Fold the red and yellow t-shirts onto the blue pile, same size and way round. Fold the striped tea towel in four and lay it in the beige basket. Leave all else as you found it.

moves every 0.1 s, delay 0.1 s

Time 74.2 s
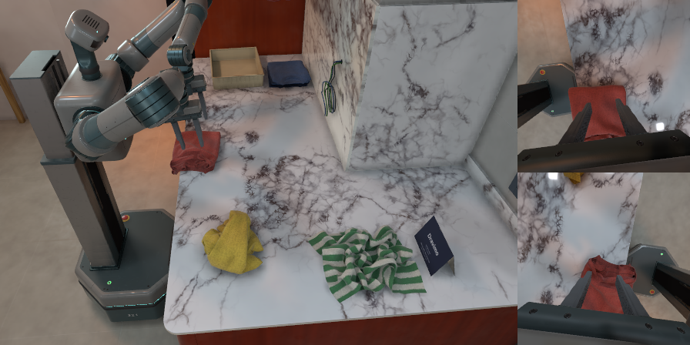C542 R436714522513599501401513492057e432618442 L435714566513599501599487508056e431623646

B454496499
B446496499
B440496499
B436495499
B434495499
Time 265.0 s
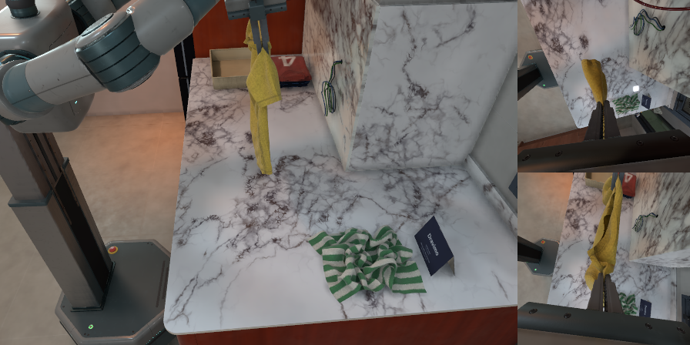C542 R503605476511594532599486507004e445565390 L499605537516594470599486507004e433572614

B500504500
B501505500
B501505500
B500505500
B500504500
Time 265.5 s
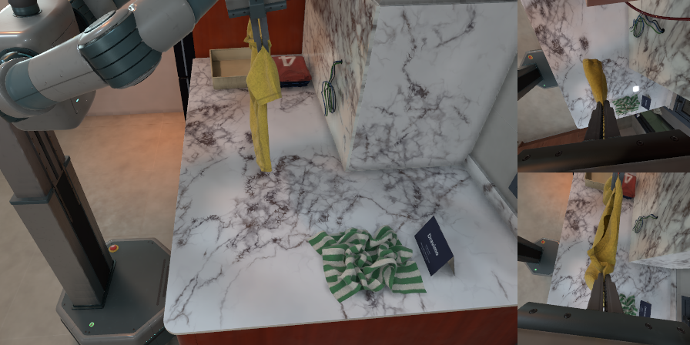C542 R503605479511594531599486507004e445565393 L499605539516594470599486507004e433572617

B500504500
hold
B500502500
hold
hold
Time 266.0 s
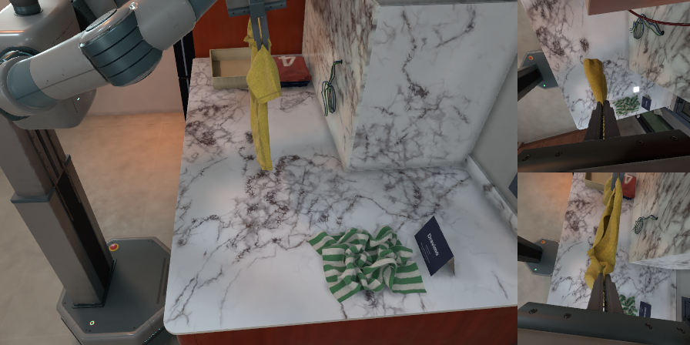C542 R503605480511594532599486507004e445565394 L499605540516594470599486507004e433572618

hold
L498499500500500500500
hold
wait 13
R498506499500500496500 L498506500501500496500
R499514498499500492500 L499514500501500493500
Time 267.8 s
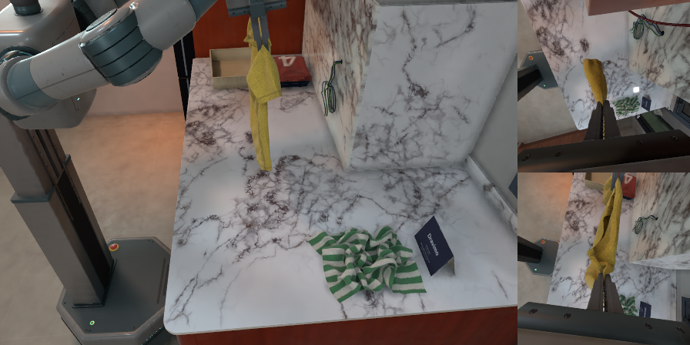C542 R503605480511594531599486507004e445565394 L499605540516594471599486507004e433572618

R499524497499501487500 L500524499503499487500
R500530496498501483500 L501529499503499483500
R501532497498501480500 L501531499504499480500
R502531497498501479500e492510480 L502531500504499480500
R504527498499501479500e493509483 L504528500504499480500
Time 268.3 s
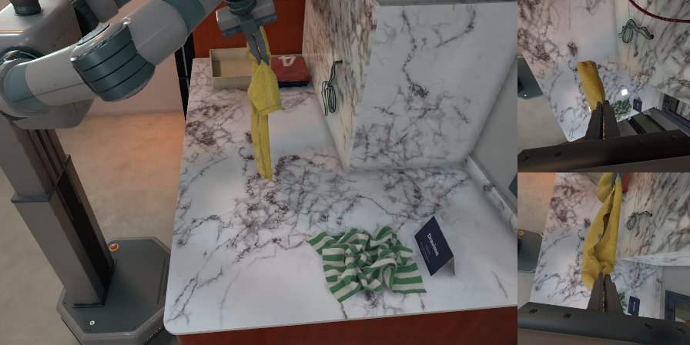C542 R504616479532590529593465506004e441569385 L500616540536590476593465507004e429578626

R505525498499501479500 L506524500503500480500
R509521499500500479500 L509521501503500479500
R513519500500500479500 L514519501502500479500e497518510
R520516500501500479500 L520516502501500479500e499519507
R525514501501500479500 L525515502501500479500
